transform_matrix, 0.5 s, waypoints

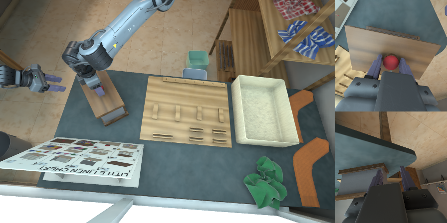R 62 -226 91, -9 61 -78, -99 -15 -1, 50. L 195 -49 158, 0 0 -100, -99 -15 0, 50. Base. Camera 637 55 796, -32 21 -92, 39 92 7
right matrix: 0.118 -0.989 -0.087 0.062 -0.776 -0.147 0.614 -0.226 -0.620 -0.005 -0.785 0.091; gripper: 0.050
left matrix: 0.153 -0.988 0.002 0.195 -0.988 -0.153 0.002 -0.049 -0.001 -0.002 -1.000 0.158; gripper: 0.050
base: 0.000 0.000 0.000

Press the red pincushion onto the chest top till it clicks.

right matrix: 0.118 -0.989 -0.087 0.062 -0.776 -0.147 0.614 -0.226 -0.620 -0.005 -0.785 0.092
left matrix: 0.152 -0.988 0.001 0.195 -0.988 -0.152 0.002 -0.049 -0.002 -0.002 -1.000 0.190
